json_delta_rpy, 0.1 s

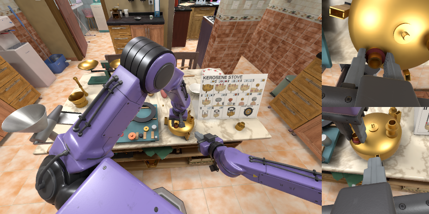R 451 25 163, 53 63 -57, 77 -64 0, 0. L 496 159 96, 0 0 -100, 43 -91 0, 33. Base. Head 31 49. Camera 117 40 702, 56 34 -75, 51 -86 0

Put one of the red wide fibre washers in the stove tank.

{"left": {"grip": 0.51}}
